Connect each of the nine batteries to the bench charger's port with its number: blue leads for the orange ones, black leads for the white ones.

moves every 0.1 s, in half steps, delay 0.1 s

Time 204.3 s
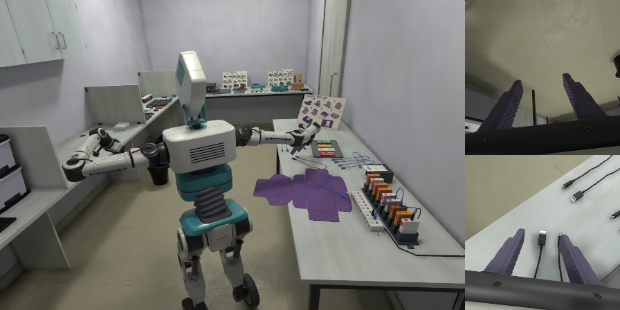C524 R597704699464582545578500563062e578642608 L336668615528582550413500549070e324626507

R498502501500500500467
R499510503
R500518504
R498528508500498500500
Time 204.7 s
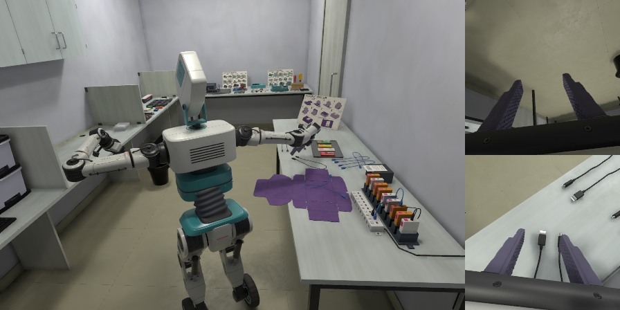C524 R597705699464582545578500563060e578642608 L336668614528582550413500549070e324626507

R496538509500496500500
R498538508
R500536504
R501526502e495518515
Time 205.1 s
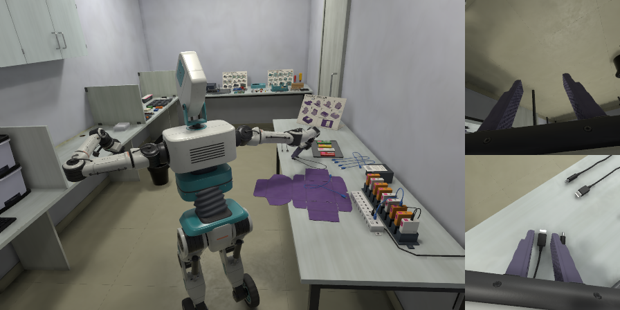C524 R596713701463582544577500564029e576643613 L336668615528582550413500549070e324626507

R500518500e493524508
R500512500
hold
hold
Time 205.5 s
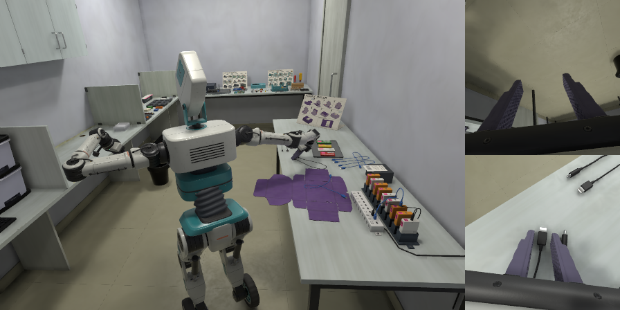C524 R596717701463582544577500564029e575647614 L336667615528582550413500549070e324626507

R502502499499498498471
hold
R500502500500500500500
hold
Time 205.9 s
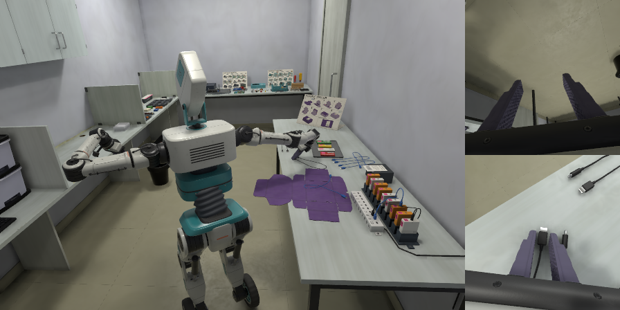C524 R596717701463582544576500565015e575647615 L336668614528582550413500549070e324626507

R500502500
hold
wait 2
R500494500
R500484500
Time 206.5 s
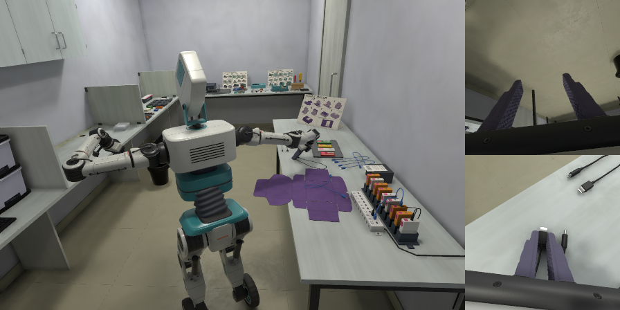C524 R596717701463582544576500565015e575647615 L336668614528582550413500549070e324626507

R498468501502498499500
R498450501504498495500
R500428500511496491500
R502408499516492488500e511502447
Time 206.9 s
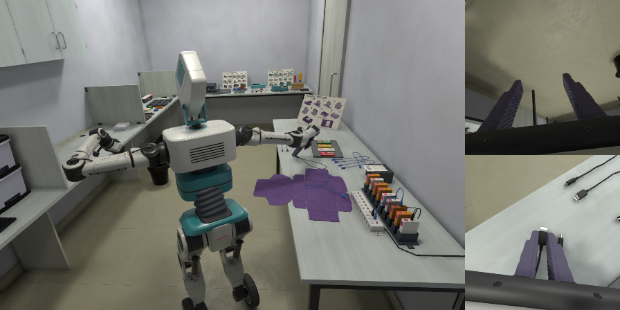C524 R596706701466582547575494566015e577644608 L336668615528582550413500549070e324626507

R502390496522490483500
R503374498527488475500
R504364495531486470500e505504449
R504360495534486467500e502508460
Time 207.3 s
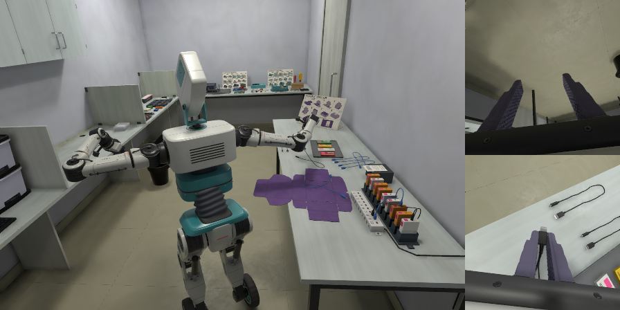C524 R597679700475576560566468568015e579645596 L336667614528582550413500549070e324627507

R504358495533486465500e501504469
R502358496531486462500e501498481
R504358495530488460500e500496488
R504358491530490460500e501494495
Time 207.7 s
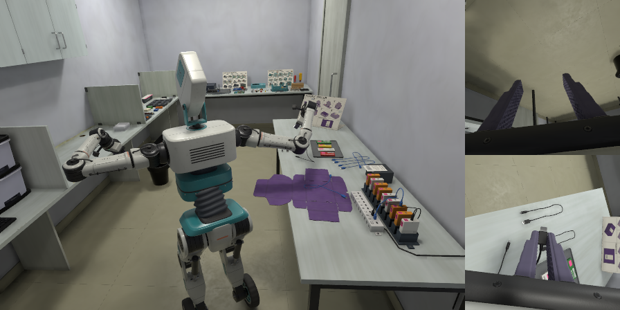C524 R598651699488567574548439563015e580645591 L336667615528582550413500549070e324627507

R504360486529490458500e503490501
R503360485525492456500e503484505
R502360480524494454500e503480514
R504360475524496454500e503478514
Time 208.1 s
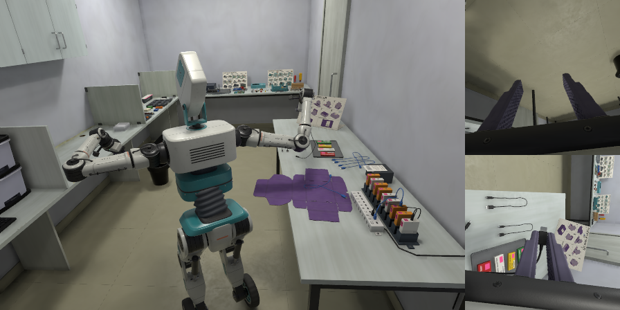C524 R599620696502552585519416550015e580642591 L336667615528582550413500549070e324627507

R504360470522498453500e503474521
R504360467519500452500e502472531
R503362466519504452500e501464541
R503364466519506452500e497464548
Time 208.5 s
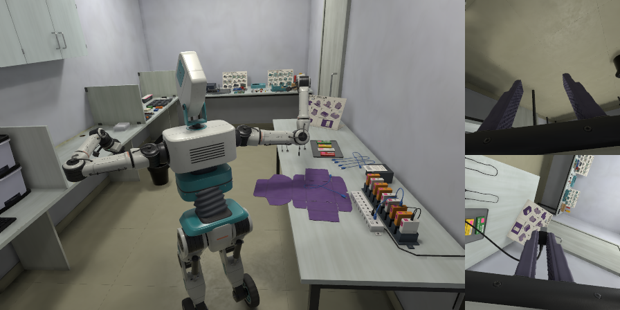C524 R600589689517534593486408536015e581636596 L336668614528582550413500549070e324626507

R503370468515506454500
R503382473513506458500
R503402477511506466500
R503422482510506473500
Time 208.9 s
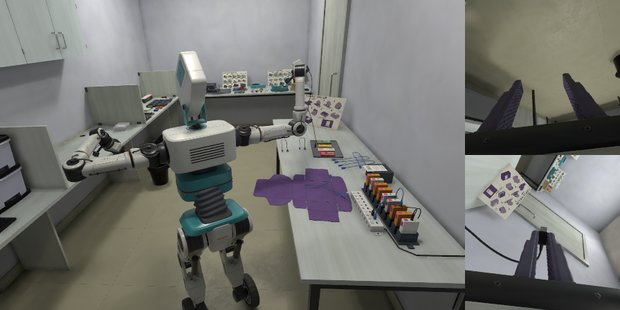C524 R601562682528516595458414528015e579627609 L336668615528582550413500549070e324627507

R503448489506506483500e462474586
R502468492503504489500
R501484495
R502496499501502497500
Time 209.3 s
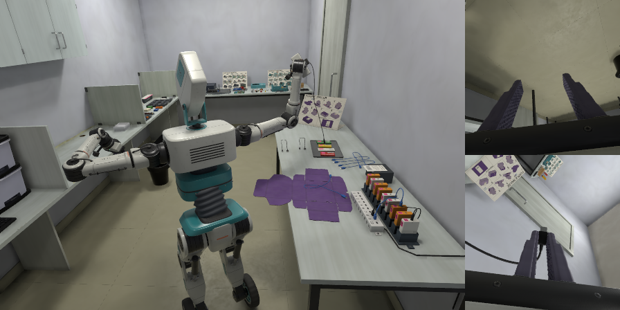C524 R601552679532509594448418525015e572620627 L336668615528582550413500549070e324626507

hold
R498500501
hold
hold
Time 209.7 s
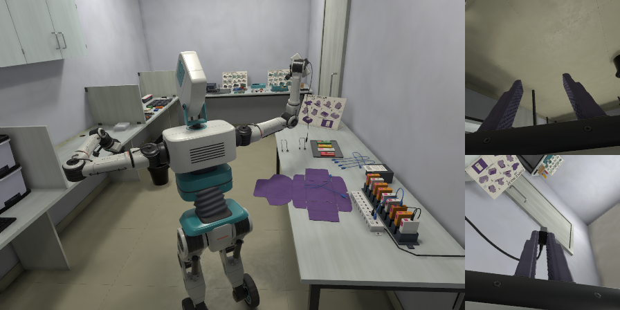C524 R601552679533509594448419526015e572620627 L336668615528582550413500549070e324626507

hold
B502500494
B507500483
B513500472
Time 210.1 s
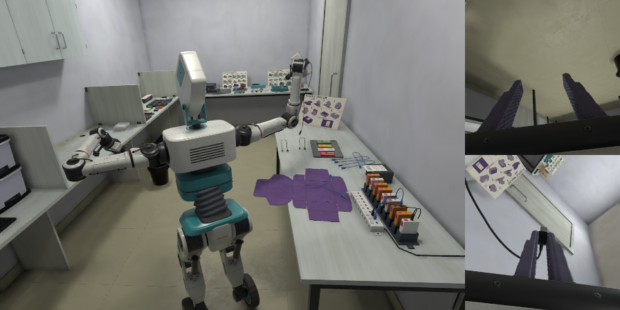C524 R603552677535508593448419527015e573620625 L336667618529582550414500551070e322626511

R501500502 L502500503 B518499461
R502500499 B523499451
L501500502 B526499442
B529498435
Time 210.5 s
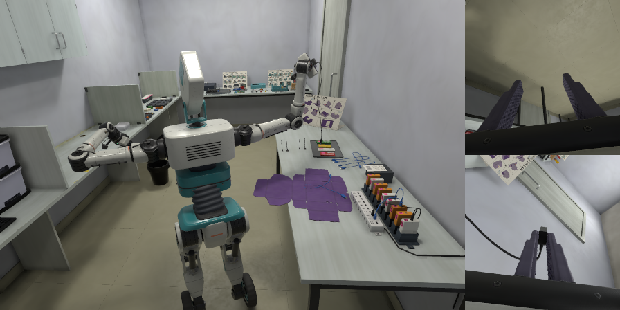C524 R617552663548509587453419534015e578620616 L344667644536582545422500563070e314626540

R500500500 L501502502 B532498430
B534498426
B534498424
R502500499500502500500 B534497424
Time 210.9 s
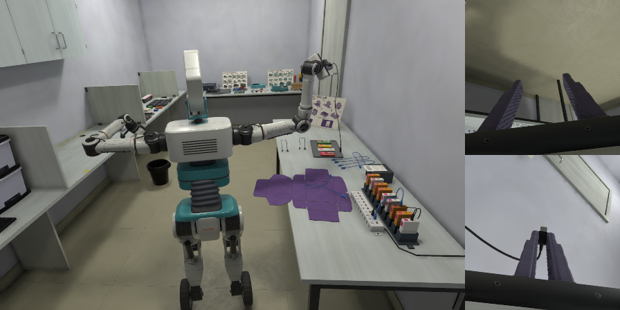C524 R631552641564509576460419542015e584620605 L360668676544582537436500577070e310626574

L500498500 B534497425
B533498428
B530498434
B526498441
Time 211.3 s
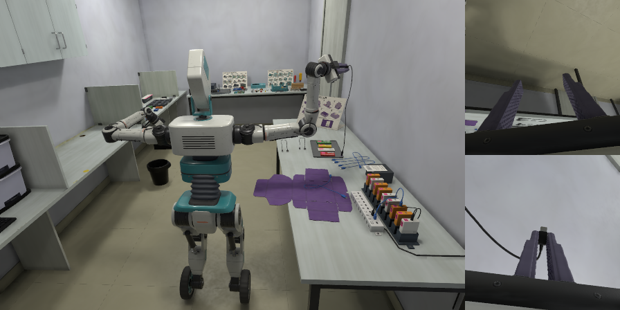C524 R643552610581509558472419551015e588620585 L389668711552582524457500590070e317626630

R500500500 B523499449
L499500498 B519500458
L497500499 B514500469
R498498501 B509500480
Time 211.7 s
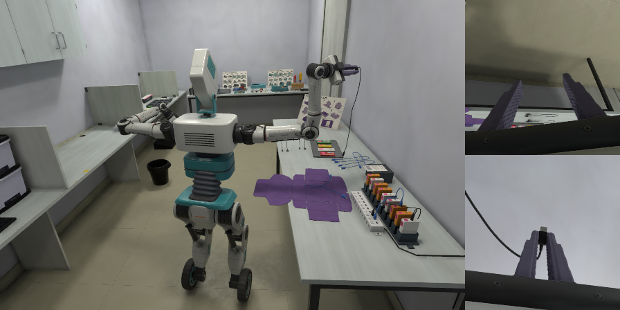C524 R645552595588509547479419554015e588620576 L406668726555582518469500595070e324626652

L498498497 B503500491
R499500503 B498500492
L497500499 B494500482
R499500494 B490500467
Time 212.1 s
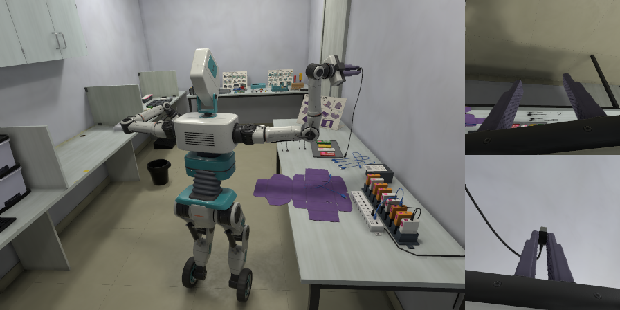C524 R645552586590509542482419555015e587620569 L412668728556582515474500596070e327626660

L502500499 B485500454
B482501444
R500498496 L502498499 B479502436
R499498498 B478502430
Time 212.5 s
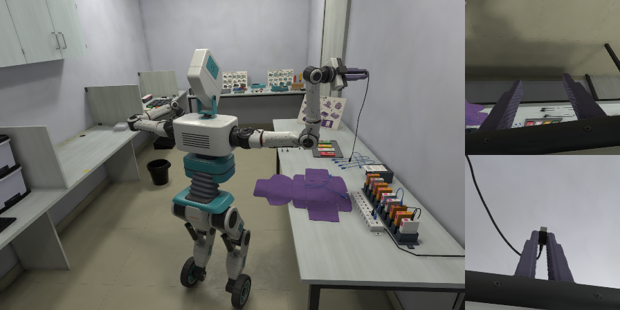C524 R639552553595509530490419557015e581620549 L428668726557582508487500599070e333626669

B477501428
R499500498 B478501429
L500500500 B479501433
B481501440
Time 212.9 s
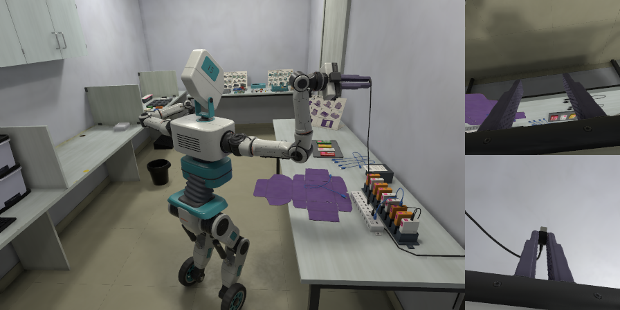C524 R620552504599509509502419558015e563620514 L452667719557582495509500600070e347626684

B484501449
R501500502 B487501461
R502500503 L498502501 B492501474
R502500503500500500500 B496500488
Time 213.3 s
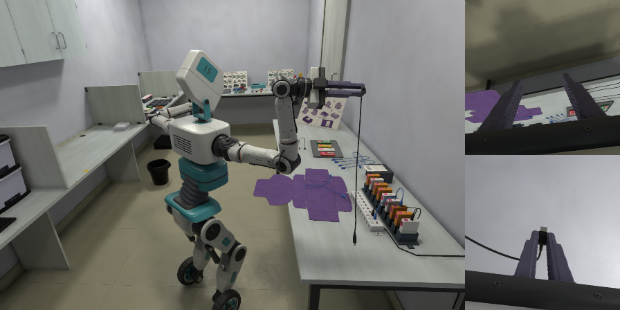C524 R602552475599509494510418557015e545620490 L466667712556582487523500597070e359626693

R504500507 L499502503
L498500501
hold
hold
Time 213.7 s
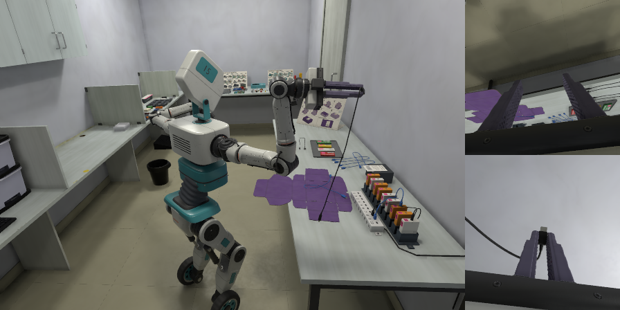C524 R601552473599509493511419557015e542620487 L467668711556582486524500597070e360626694

hold
hold
hold
hold
